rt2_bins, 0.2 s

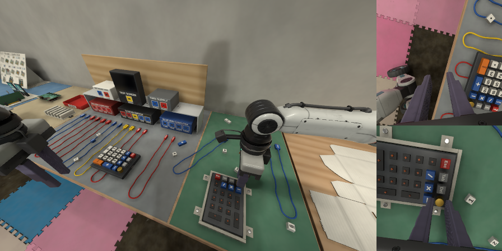R 344 -223 59, -3 -7 -100, 89 -46 1, 21. L 398 336 126, 0 0 -100, 100 -9 0, 29. Base. Head -8 39. Camera 155 -12 475, 77 -11 -63, -14 -99 0

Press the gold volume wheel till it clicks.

0 128 128 126 139 122 128 212 128 128 128 128 128 128 197 128 128 128 128 128
